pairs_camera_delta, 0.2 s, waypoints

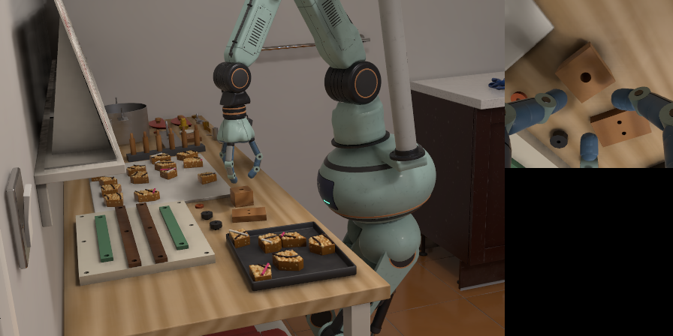R -36 16 1662, 6 96 27, 64 17 -75, 47, tips 0 -31 147, 27 16 147, -28 16 147. Base. Camera 1418, -6 -96 -28

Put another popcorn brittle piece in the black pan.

position x=-24 y=-15 z=+56 rotation rx=+1.0 ry=-0.6 rz=+0.2 grip=+1 thumb thumb_x=+0 thumb_y=+0 thumb_z=+0 index index_x=+0 index_y=+0 index_z=+0 middle middle_x=+0 middle_y=+0 middle_z=+0 | base forward=+0 left=+0 turn_left=+0.0
